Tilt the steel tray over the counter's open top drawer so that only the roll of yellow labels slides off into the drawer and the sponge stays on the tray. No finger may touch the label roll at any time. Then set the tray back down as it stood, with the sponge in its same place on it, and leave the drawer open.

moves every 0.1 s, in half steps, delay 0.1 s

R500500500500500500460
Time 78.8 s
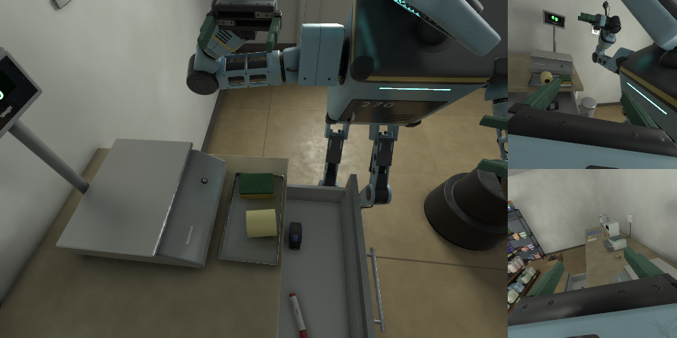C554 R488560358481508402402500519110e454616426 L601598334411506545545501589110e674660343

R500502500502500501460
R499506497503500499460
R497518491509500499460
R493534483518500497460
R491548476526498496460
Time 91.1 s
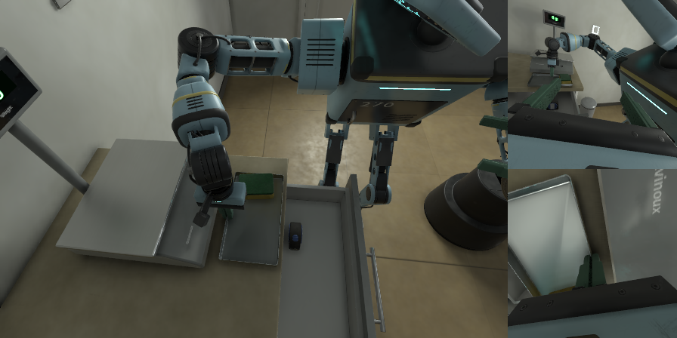C554 R473657326501600499401501511003e460587401 L601598334411507545545501589110e674659343

hold
hold
R499504502502500501516
hold
hold
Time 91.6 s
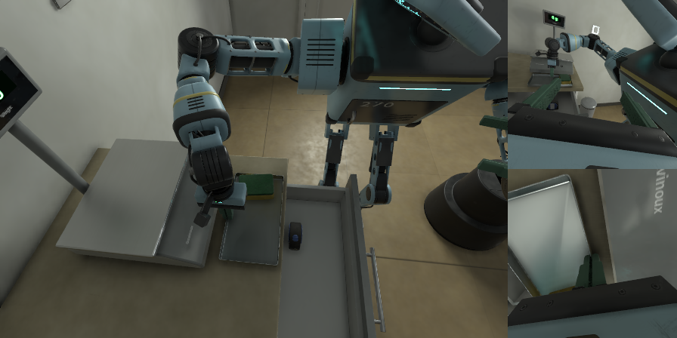C554 R473658326500600499401500511009e460587401 L601598334411507545545501589110e674660343

hold
R500496500
R500486500
R500470500
R502450501
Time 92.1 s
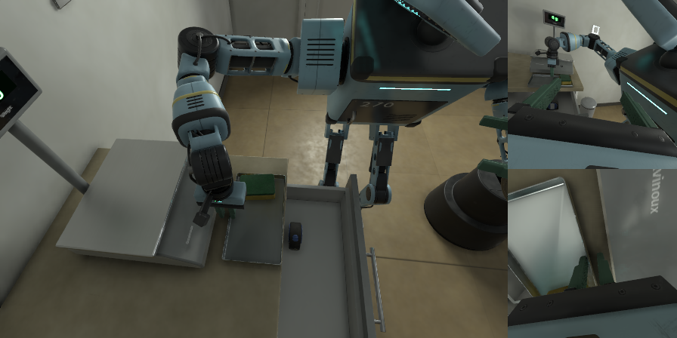C554 R473656326500600500401500511019e460586401 L601598334411507545545501589110e674660343

R503436503
R507430511497500503500
R514430521492500506500e493496536
R526440537484500510500e485512554
R532450552479500514540e480530563
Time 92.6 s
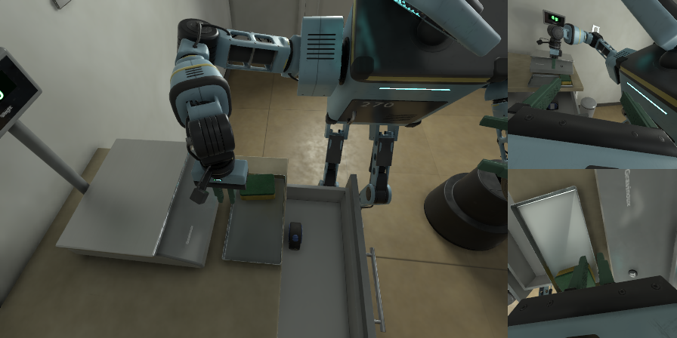C554 R476638330497600495401498511019e460583406 L601598334411506545545501589110e674660343

R537456557479500514540
R537458556479500514532
R536462553479500514500
R530468545482500511500
R520478531489502507500
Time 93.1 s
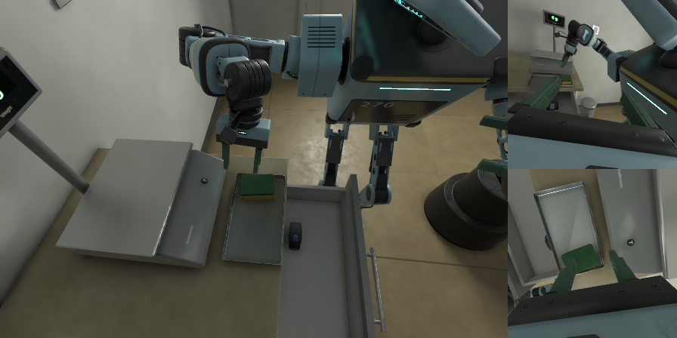C554 R485627344484595474402487513060e455592421 L601598334411506545545501589110e674660343

R510490516497502503500
R503498505499500502500
R500500500
R500500500
hold
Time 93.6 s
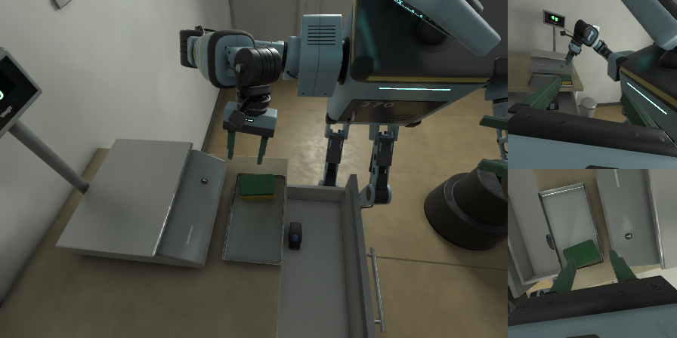C554 R487625347481594471402484514060e455595423 L601598334411507545545501589110e674660343

hold
hold
hold
hold
hold
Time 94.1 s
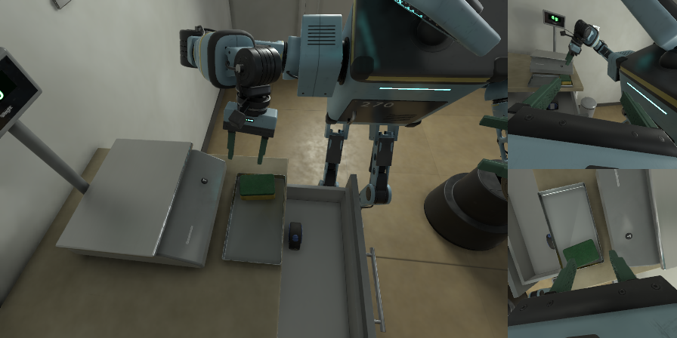C554 R487625347481594471402484514060e455595423 L601598334411507545545501589110e674660343

hold
hold
hold
hold
hold
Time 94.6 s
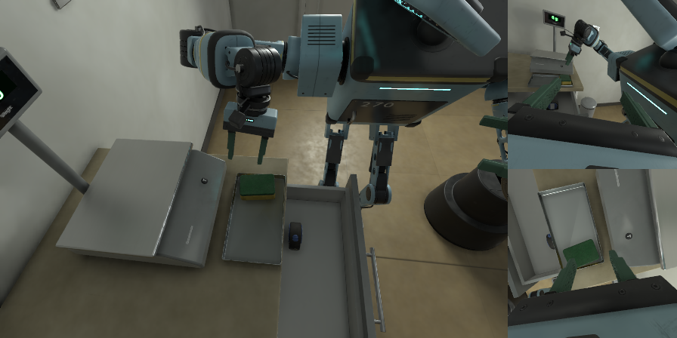C554 R487625347481594471402484514060e455595423 L601598334411507545545501589110e674660343

done
